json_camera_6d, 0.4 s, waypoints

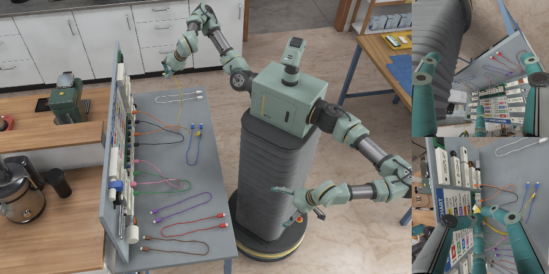R -182 -306 1615, -45 34 83, 72 68 12, 4, tips 0 -2 140, 14 1 145, -14 3 146. L 328 270 1363, -37 32 87, -22 88 -42, 142, tips 0 82 147, 71 -41 147, -71 -41 147. Base. Camera 1491, -4 -67 -74
{"right": {"position": [-0.182, -0.306, 1.615], "rotation": [0.523, -0.649, 0.552, 0.721, 0.683, 0.120], "gripper": 0.004, "thumb": [0.000, -0.002, 0.140], "index": [0.014, 0.001, 0.145], "middle": [-0.014, 0.003, 0.146]}, "left": {"position": [0.328, 0.270, 1.363], "rotation": [0.902, 0.345, 0.260, -0.216, 0.881, -0.420], "gripper": 0.142, "thumb": [0.000, 0.082, 0.147], "index": [0.071, -0.041, 0.147], "middle": [-0.071, -0.041, 0.147]}, "base": [0.000, 0.000, 0.000]}

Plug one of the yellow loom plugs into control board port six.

{"right": {"position": [-0.181, -0.336, 1.562], "rotation": [0.512, -0.650, 0.562, 0.704, 0.692, 0.159], "gripper": 0.009, "thumb": [0.000, 0.006, 0.135], "index": [-0.015, -0.008, 0.127], "middle": [0.015, -0.008, 0.126]}, "left": {"position": [0.328, 0.270, 1.363], "rotation": [0.902, 0.345, 0.260, -0.216, 0.881, -0.420], "gripper": 0.142, "thumb": [0.000, 0.082, 0.147], "index": [0.071, -0.041, 0.147], "middle": [-0.071, -0.041, 0.147]}, "base": [0.000, 0.000, 0.000]}
